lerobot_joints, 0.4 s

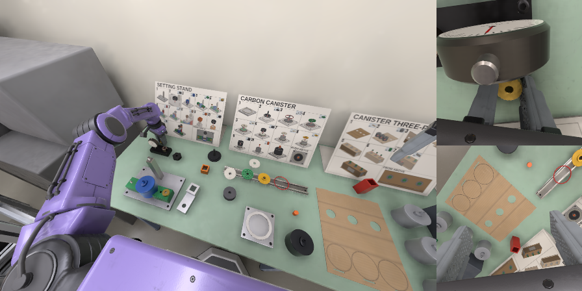R joints 170 69 49 111 64 151 -162, 352 -330 417, 0 0 -100, 64 77 0, 94. L joints 101 32 16 44 -7 -69 -16, 609 482 15, 0 1 -100, 35 94 0, 28. Torso joints 816. Base. Camera 126 19 649, 63 16 -76, 24 -97 0
{"right_j1.pos": 169.8, "right_j2.pos": 68.6, "right_j3.pos": 49.4, "right_j4.pos": 111.5, "right_j5.pos": 63.8, "right_j6.pos": 151.5, "right_j7.pos": -162.0, "right_grip.pos": 100, "left_j1.pos": 101.3, "left_j2.pos": 31.9, "left_j3.pos": 16.1, "left_j4.pos": 43.9, "left_j5.pos": -6.9, "left_j6.pos": -69.3, "left_j7.pos": -15.8, "left_grip.pos": 30, "t1.pos": 815.9, "forward.pos": 0.0, "left.pos": 0.0, "turn_left.pos": 0.0}

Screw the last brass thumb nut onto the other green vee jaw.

{"right_j1.pos": 170.1, "right_j2.pos": 68.7, "right_j3.pos": 49.3, "right_j4.pos": 111.6, "right_j5.pos": 63.6, "right_j6.pos": 151.6, "right_j7.pos": -162.1, "right_grip.pos": 100, "left_j1.pos": 110.5, "left_j2.pos": 32.5, "left_j3.pos": 13.3, "left_j4.pos": 50.6, "left_j5.pos": -7.5, "left_j6.pos": -71.8, "left_j7.pos": -11.2, "left_grip.pos": 21, "t1.pos": 816.0, "forward.pos": 0.0, "left.pos": 0.0, "turn_left.pos": 0.0}
